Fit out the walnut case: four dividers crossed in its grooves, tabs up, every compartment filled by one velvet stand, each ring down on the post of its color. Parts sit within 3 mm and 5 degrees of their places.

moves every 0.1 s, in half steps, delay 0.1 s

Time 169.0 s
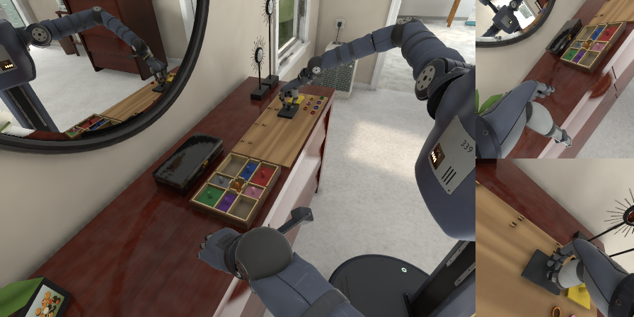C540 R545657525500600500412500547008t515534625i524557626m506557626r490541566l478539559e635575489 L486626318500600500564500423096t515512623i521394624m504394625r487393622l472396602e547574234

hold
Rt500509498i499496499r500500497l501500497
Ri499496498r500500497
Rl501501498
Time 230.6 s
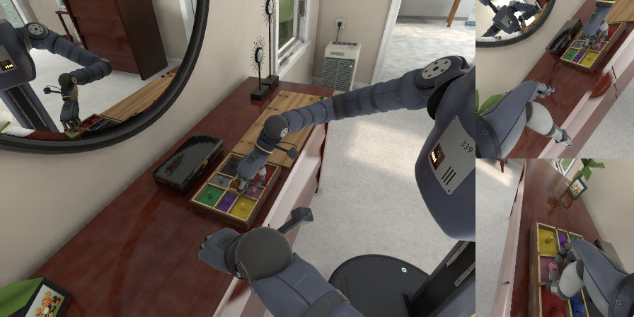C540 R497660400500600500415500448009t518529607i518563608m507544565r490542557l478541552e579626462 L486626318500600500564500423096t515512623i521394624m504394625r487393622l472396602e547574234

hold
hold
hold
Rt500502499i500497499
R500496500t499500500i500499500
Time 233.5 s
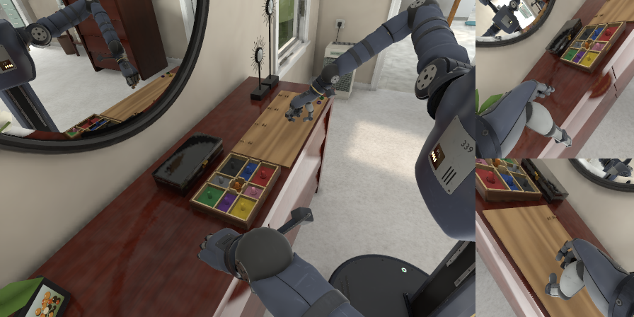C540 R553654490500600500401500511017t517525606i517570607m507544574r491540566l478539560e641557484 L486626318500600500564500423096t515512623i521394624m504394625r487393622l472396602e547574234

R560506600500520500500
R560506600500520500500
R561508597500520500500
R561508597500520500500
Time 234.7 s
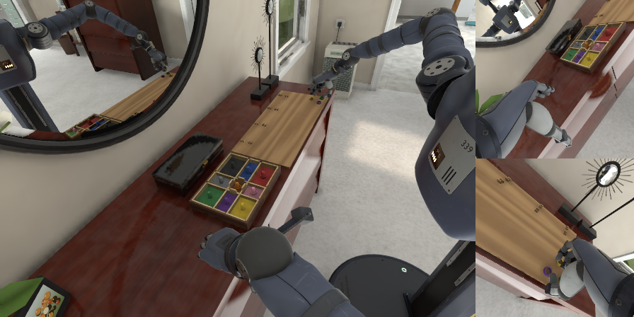C540 R585658542499600499412500548017t517525606i517570607m507544574r491540566l478539560e654569483 L486626318500600500564500423096t515512623i521394624m504394625r487393622l472396602e547574234

hold
R500500500
R500504500
R497520500
R497538500500500497500
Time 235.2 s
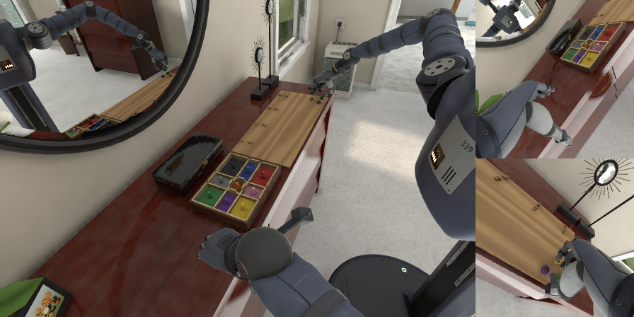C540 R585658542499600500412500548017t517525606i517570607m507544574r491540566l478539560e653570483 L486626318500600500564500423096t515512623i521394624m504394625r487393622l472396602e547574234

R497544500
R500536500
R500520500
hold
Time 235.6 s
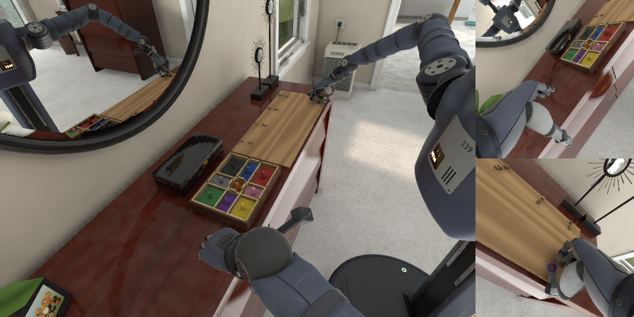C540 R585667542501600499412501548017t517525606i517570607m507544574r491540566l478539560e651573484 L486626318500600500564500423096t515512623i521394624m504394625r487393622l472396602e547574234

hold
Rt501504500i501496500
hold
Rt501504500i501495500
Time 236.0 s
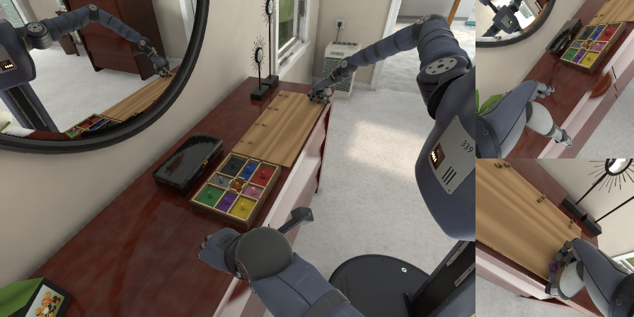C540 R585667542501600500412501548014t517527606i518567607m507544574r491540566l478539560e651574484 L486626318500600500564500423096t515512623i521394624m504394625r487393622l472396602e547574234

Ri500495500
Rt500502500i500496500
Rt500502500
Rt500500499i500499499
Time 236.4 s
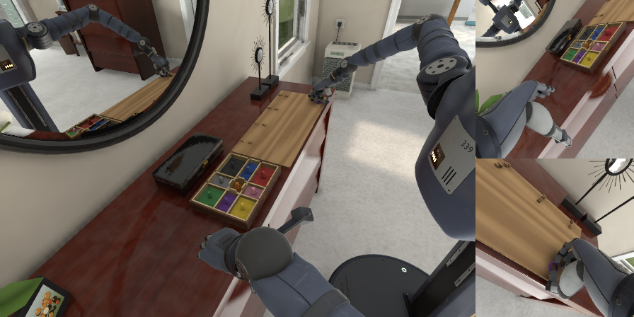C540 R585667542501600500412501548009t518529606i518563608m507544574r491540566l478539560e651573484 L486626318500600500564500423096t515512623i521394624m504394625r487393622l472396602e547574234

Rt500501498i501497498m500500497r500500497l501501498
hold
Rt500503499i500496499m500500497r500500497l501500497
Ri500496499m500500497r500500497l500500498
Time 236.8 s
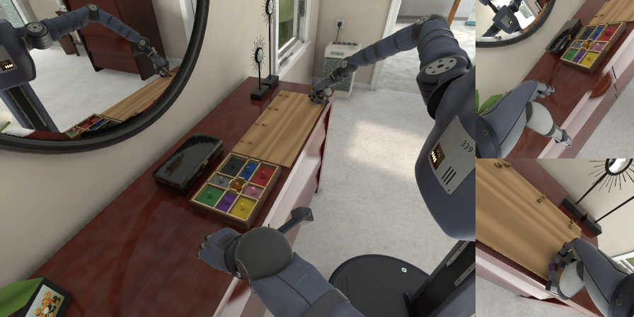C540 R585667542501600500412501548009t518529606i518563607m507544571r491540563l479539557e651573484 L486626318500600500564500423096t515512623i521394624m504394625r487393622l472396602e547574234

Rm500500497l500500498
Rm500500497r499500497l500500498
R500498500
R499488499i501495498m500500497r500501498l500501498
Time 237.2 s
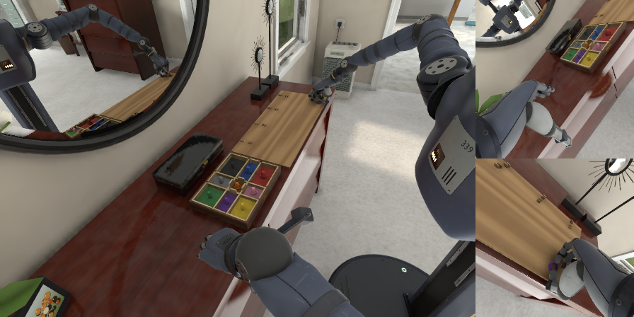C540 R585667542501600500412501548009t518530606i518563608m507544567r490540559l479539555e651573484 L486626318500600500564500423096t515512623i521394624m504394625r487393622l472396602e547574234

R497474497
R489458483
R477448467501498501500m500501499r499501499l500501498
R459456445500496500500
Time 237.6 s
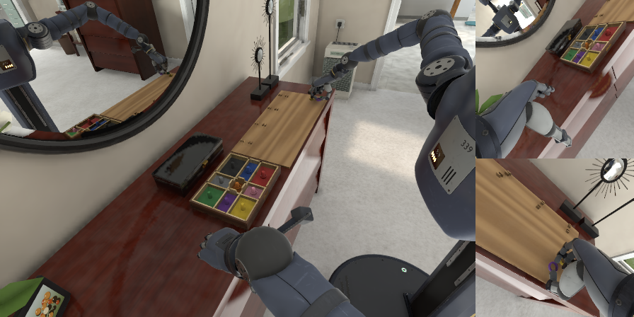C540 R582659538500600500412500547009t518530606i518563608m507544565r490541558l478541553e653568483 L486625318500600500564500423096t515512623i521394624m504394625r487393622l472396602e547574234

R446468427500494500500e482446495
R438482416500494500500
R438492413499494501500
R440498416499494501500e455462501
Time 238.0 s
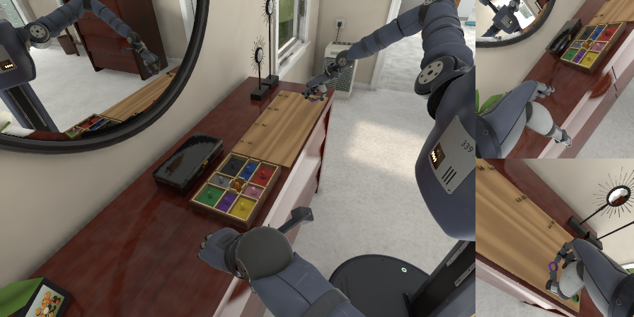C540 R570654521500600500410500543009t518530606i518563608m507545565r490542558l478541552e646556482 L486626318500600500564500423096t515512623i521394624m504394625r487393622l472396602e547574234

R446500425499494501500e459474503
R446502422497494500500e479500506
R442502415497494500500e500534511
R435500410499494501500e502558517
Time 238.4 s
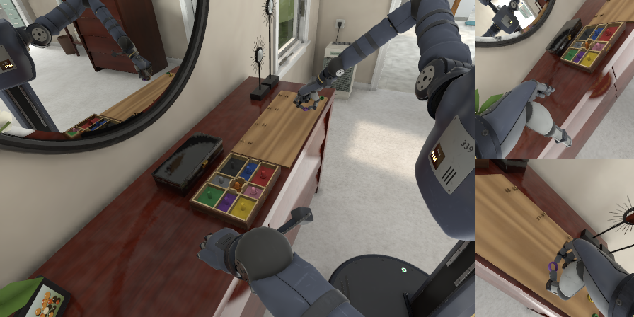C540 R558654504501600499408501539009t518530606i518563608m507545565r490542558l478541552e641556484 L486626318500600500564500423096t515512623i521394624m504394625r487393622l472396602e547574234

R434500412501494501500e494564520
R434500412501494501500e480564519
R434500409500492500500e471574519
R435502407500490500500
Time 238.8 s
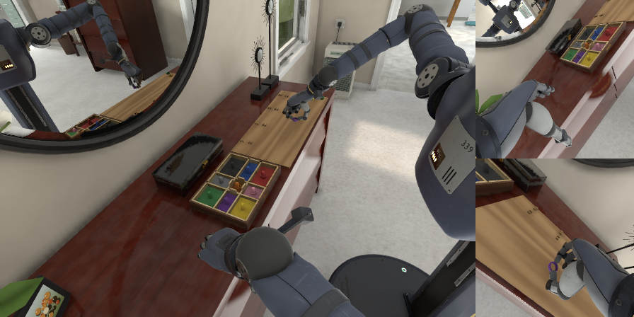C540 R543654484500600500406500534009t518530606i518563608m507545565r490542558l478541552e638570488 L486626318500600500564500423096t515512623i521394624m504394625r487393622l472396602e547574234

R434500409500488500500
R435500410500486500500
R435500410500484500500
R434500409500482500500
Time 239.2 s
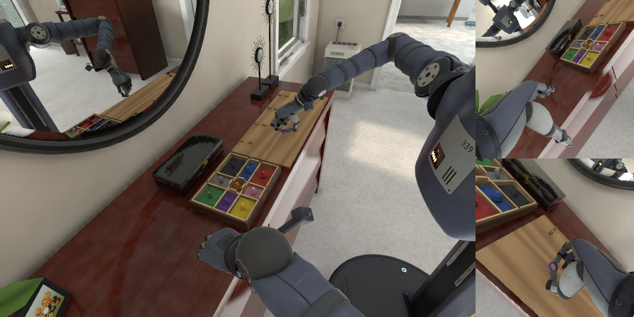C540 R529654465500600500403501525009t518530606i518563608m507545565r490542558l478541552e627593489 L486625318500600500564500423096t515512623i521394624m504394625r487393622l472396602e547574234

R434500409501480501500
R434500409500478503500
R434500409500476500500e413564469
R435502407500476500500
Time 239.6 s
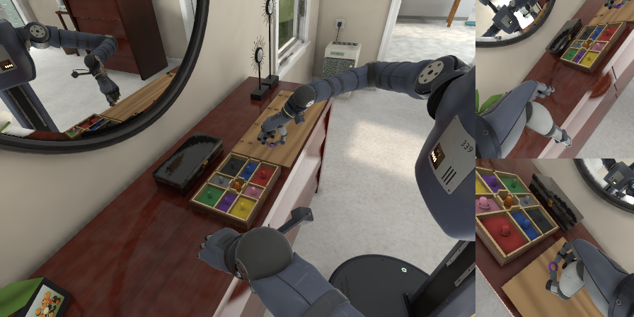C540 R514654445500600500400500508009t518530606i518563608m507545565r490542558l478541552e609611483 L486626318500600500564500423096t515512623i521394624m504394625r487393622l472396602e547574234

R435500407500474500500
R436500409500474500500
R435500410500474503500
R435500410500474503500
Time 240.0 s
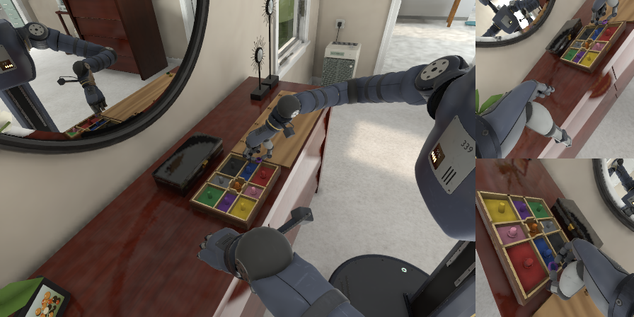C540 R500655425500600500401500489009t518530606i518563608m507545565r490542558l478541552e590620473 L486626318500600500564500423096t515512623i521394624m504394625r487393622l472396602e547574234

R434500409499472501500
R434500409500472500500
R435500410501474501500
R439498415500476503500
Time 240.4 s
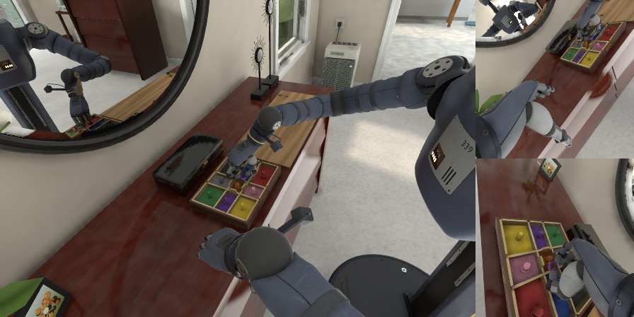C540 R486655405500600501405500469009t518530606i518563608m507545565r490542558l478541552e572622459 L486626318500600500564500423096t515512623i521394624m504394625r487393622l472396602e547574234

R446500425499478501500
R458500441499482501500
R472500458499488501500
R484500477500494500500
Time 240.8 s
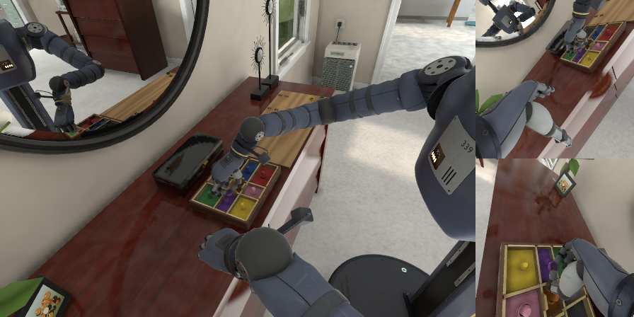C540 R476655392500600500410500456009t518530606i518563608m507545565r490542558l478541552e562621448 L486626318500600500564500423096t515512623i521394624m504394625r487393622l472396602e547574234

R492498491
R499498499500500503500
hold
hold
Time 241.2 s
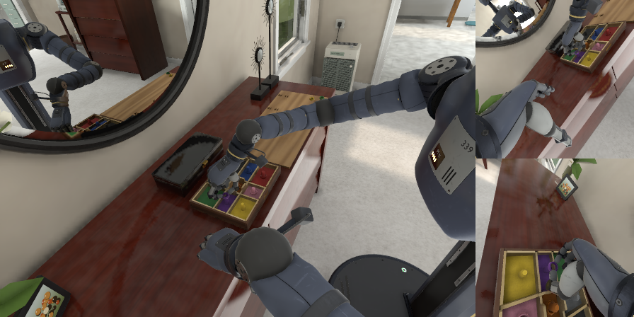C540 R475655391499600500411499455009t518530606i518563608m507545565r490542558l478541552e561621447 L486626318500600500564500423096t515512623i521394624m504394625r487393622l472396602e547574234

R501508501
R501516501
R501518501
R500514500
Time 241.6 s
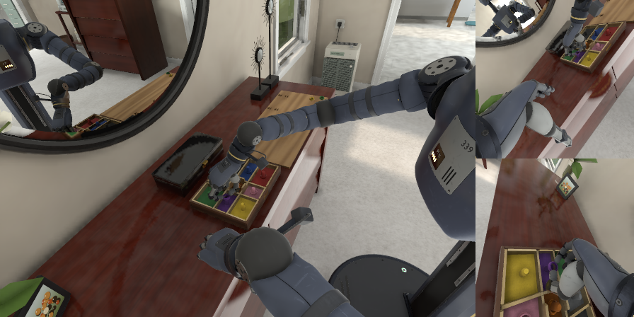C540 R476657391499600500411499455009t518530606i518563608m507545565r490542558l478541552e562622447 L486626318500600500564500423096t515512623i521394624m504394625r487393622l472396602e547574234

R500514500
R500514500
R500514500e500498503
R500512500
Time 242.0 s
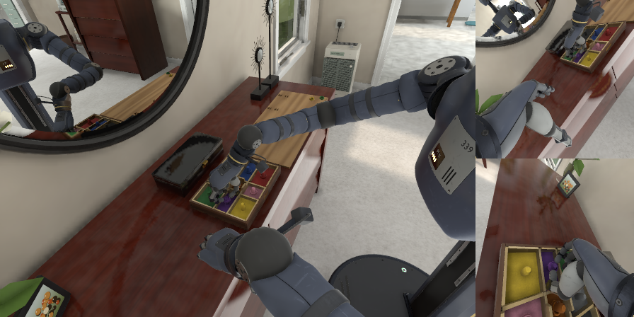C540 R476660391499600500411499455009t518530606i518563608m507545565r490542558l478541552e562623447 L486626318500600500564500423096t515512623i521394624m504394625r487393622l472396602e547574234

hold
R501502499499500499500
hold
R500500500
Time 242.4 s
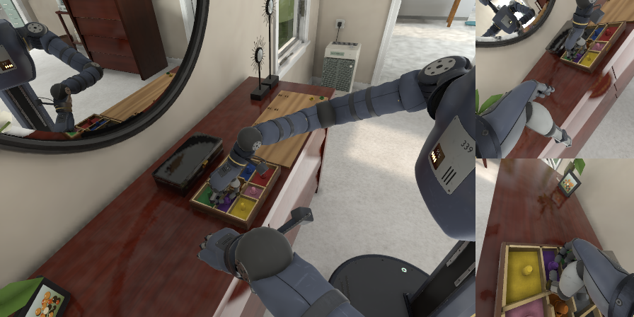C540 R475661391500600500411500455009t518530606i518563608m507545565r490542558l478541552e562623447 L486626318500600500564500423096t515512623i521394624m504394625r487393622l472396602e547574234

Ri501496498r500501500
Rt500501500i500499500r500501500
R500498500t500499500i500501500r500499500
R500496500t500497500i500502500r500499500
R500492500t500496500i500504500
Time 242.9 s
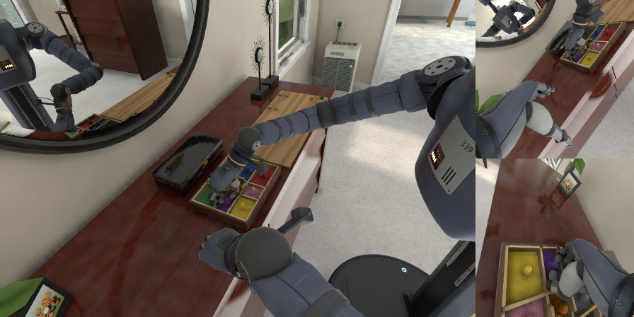C540 R475661391500600500411500455010t518529606i518563608m507545565r490542558l478541552e562623447 L486626318500600500564500423096t515512623i521394624m504394625r487393622l472396602e547574234

R501480501t499495500i499506500m500499505r500500502l500499504
R503464503t499497500m500499507r500499506l500499503
R512450519500504500500m500499507l501497504
R526448539500508500500m500500504r500499504l501498503
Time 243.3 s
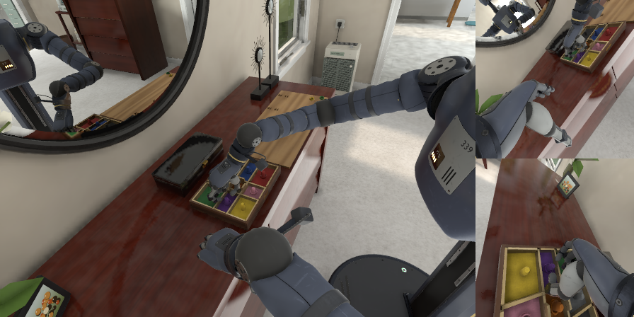C540 R476656391500600500410500455018t517524606i517570608m507544570r490540562l478540555e562620449 L486626318500600500564500423096t515512623i521394624m504394625r487393622l472396602e547574234

R543464566500514500500m500500503r500500502l501499503
R557486587500518500500r500500502
R561500597500520500500r500500502
R561506597500520497500l500500501
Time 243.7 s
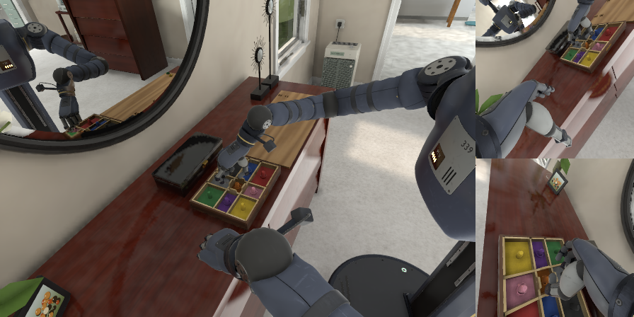C540 R486649407499600500406499466018t517524606i517570608m507544574r490540565l479538558e574620463 L486626318500600500564500423096t515512623i521394624m504394625r487393622l472396602e547574234

R562506595500522497500
R562506595500522500500l500501501
R561506597500520500500
R562506598499520499500e587466552
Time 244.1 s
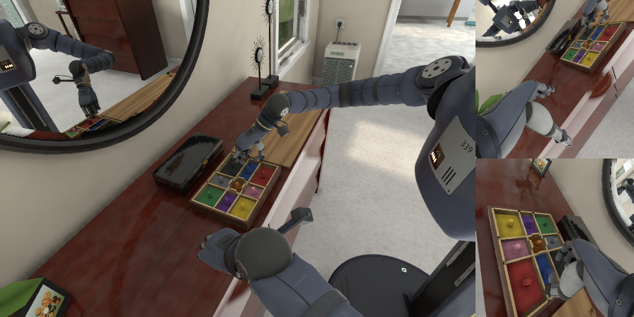C540 R499651428499600500402499482018t517524606i517570608m507544574r490540566l479539559e593617476 L486626318500600500564500423096t515512623i521394624m504394625r487393622l472396602e547574234

R561506597500520497500e588456550
R562504595501520499500
R562504595500522500500
R562504595500522500500
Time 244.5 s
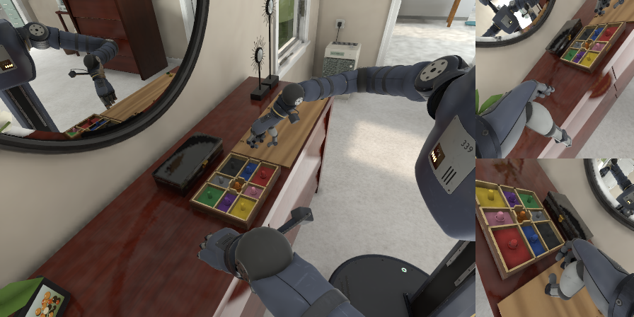C540 R512652449499600500400499497018t517524606i517570608m507544574r490540566l479539559e612607485 L486626318500600500564500423096t515512623i521394624m504394625r487393622l472396602e547574234

R561506597499520499500
R561506597499520499500
R561506597500522500500
R562506595500522500500
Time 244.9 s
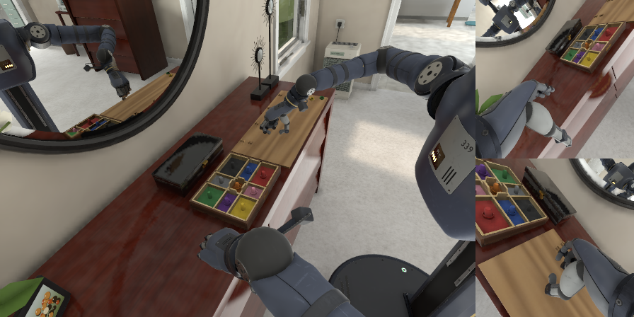C540 R526653470499600499401500513018t517524606i517570608m507544574r490540566l479539559e628590489 L486626318500600500564500423096t515512623i521394624m504394625r487393622l472396602e547574234

R562506595500520500500
R561504597500520500500
R562506595500520500500
R562506598501522499500
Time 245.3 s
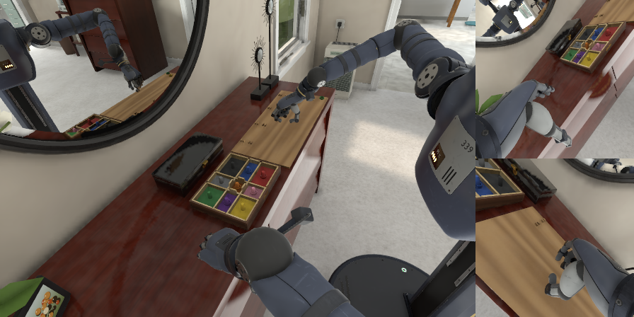C540 R539654491499600499404499528018t517524606i517570608m507544574r490540566l479539559e637571488 L486626318500600500564500423096t515512623i521394624m504394625r487393622l472396602e547574234

R562504598501522499500
R562506595499520499500
R562506595500520500500e512474492
R561506597500522500500
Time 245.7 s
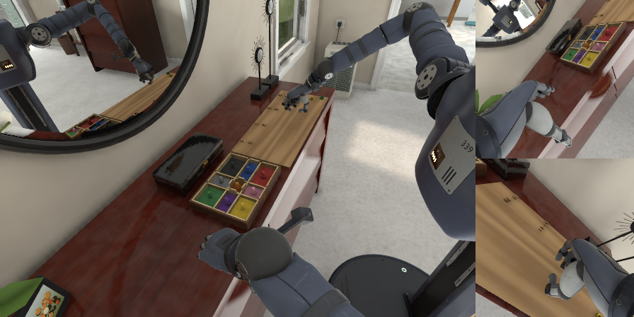C540 R552655511499600499410500543018t517524606i517570608m507544574r490540566l479539559e640562486 L486626318500600500564500423096t515512623i521394624m504394625r487393622l472396602e547574234

R561504597500522500500
R563506597501520499500
R562504598501520499500
R561506594500522500500
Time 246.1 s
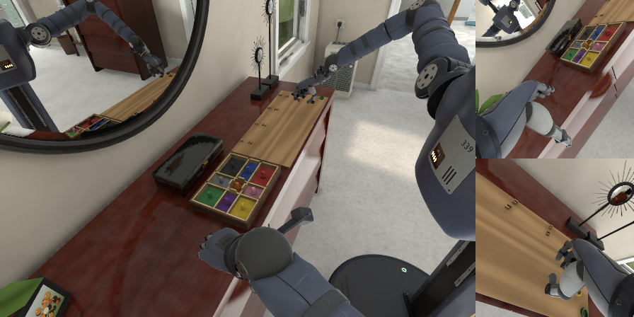C540 R566657532499600499418500557018t517524606i517570608m507544574r490540566l479539559e642563485 L486626318500600500564500423096t515512623i521394624m504394625r487393622l472396602e547574234

R554506584500520500500
R546504572500516500500
R534502553501510499500
R523502533501506499500
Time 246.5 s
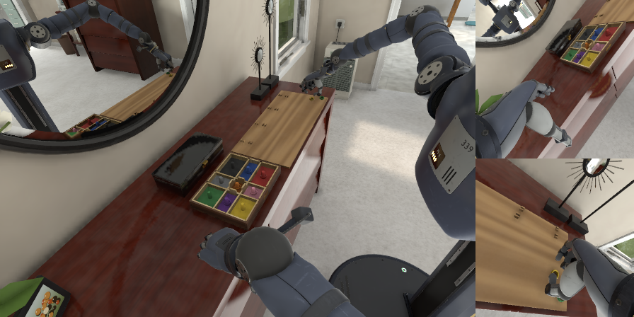C540 R576657550499600499426500567018t517524606i517570608m507544574r490540566l479539559e643569486 L486625318500600500564500423096t515512623i521394624m504394625r487393622l472396602e547574234

R512500516500504500500
R504500504500502500500
hold
hold
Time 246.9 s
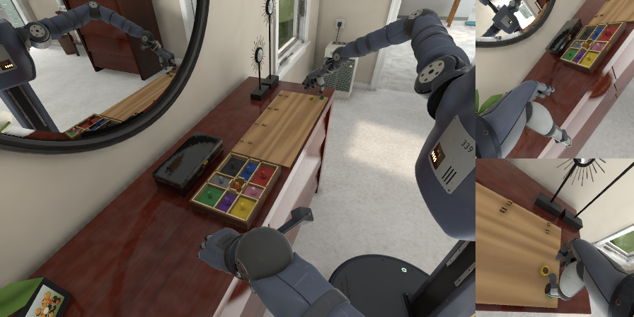C540 R579658553499600499427500569018t517524606i517570608m507544574r490540566l479539559e643569486 L486626318500600500564500423096t515512623i521394624m504394625r487393622l472396602e547574234

R499520499501500499500
R497540497
R497546497501500499500
R500536500
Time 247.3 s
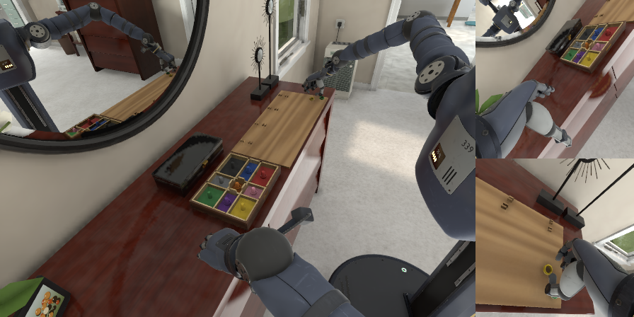C540 R578663552500600500427500569018t517524606i517570608m507544574r490540566l479539559e641572487 L486626318500600500564500423096t515512623i521394624m504394625r487393622l472396602e547574234

R500520500
hold
hold
Rt501504500i501495500
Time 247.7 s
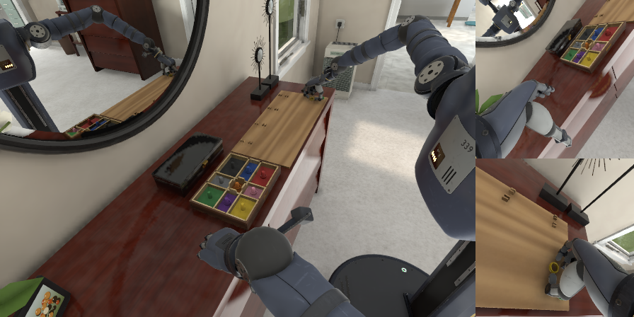C540 R578667552500600500427500569018t517524606i517570608m507544574r490540566l479539559e640574488 L486625318500600500564500423096t515512623i521394624m504394625r487393622l472396602e547574234

Rt501505500
Ri501495500
Ri500495500
Rt500501500i500495500
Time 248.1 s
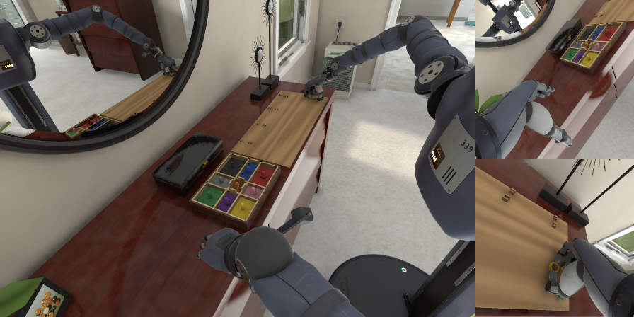C540 R578667552500600500427500569010t518529607i518564608m507544574r490540566l479539559e640574488 L486626318500600500564500423096t515512623i521394624m504394625r487393622l472396602e547574234

Rt500499500i500499500
Rt500500499i501498499m500500499r500500499
Rt500503498i501497498m500500497r500500497l500500497
Rl501500497
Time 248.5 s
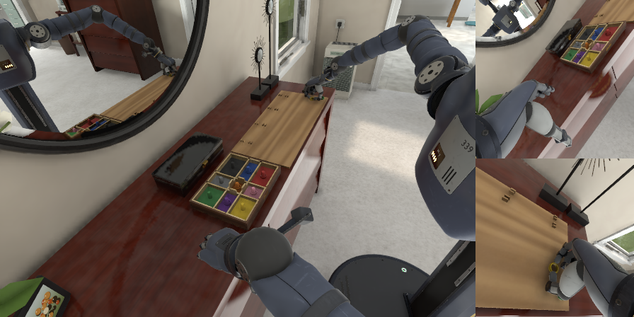C540 R578667552500600500427500569010t518528606i518562608m507544573r490540565l478539559e640574488 L486626318500600500564500423096t515512623i521394624m504394625r487393622l472396602e547574234

Rt500504498i500495498m500500497r500500497
Rt500503499m500500497r500500497l501501498
Rm500500497l500500498
Rm500500497r500500497l500500498
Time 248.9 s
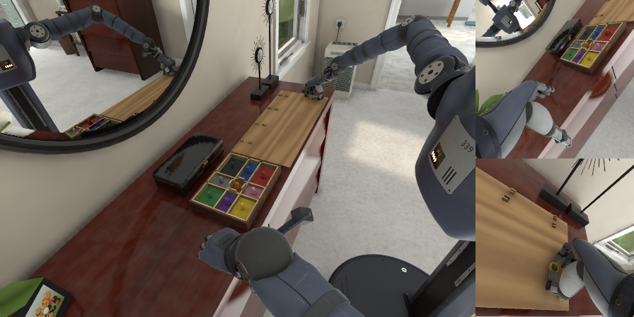C540 R578667552500600500427500569009t518529607i518563608m507544569r490540561l479540555e640574488 L486626318500600500564500423096t515512623i521394624m504394625r487393622l472396602e547574234

R501498499m500500497l500500498
R501490499
R499476499m500501498r500501498l500501498
R492460486
